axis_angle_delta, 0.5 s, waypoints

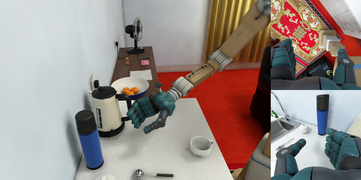R 620 -472 141, 93 -14 -33, -17 -98 -9, 73, tips 0 -50 181, 43 48 184, 14 48 184, -14 48 184, -43 48 184. L 282 338 502, 0 0 -100, 0 -100 0, 156, tips 0 97 180, 43 -93 183, 14 -93 183, -14 -93 183, -43 -93 183. Camera 1095 23 701, -58 -64 -50, -72 69 -6

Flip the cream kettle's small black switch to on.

right position: 8.6 0.3 -2.5; rotation: -0.07 0.97 -0.25 19.7; gripper: 8.6; thumb: 0.0 -0.9 0.0; index: 0.0 0.8 0.0; middle: 0.0 0.8 0.0; ring: 0.0 0.8 0.0; little: 0.0 0.8 0.0
left position: 0.1 0.0 0.0; rotation: -0.76 0.57 -0.31 0.1
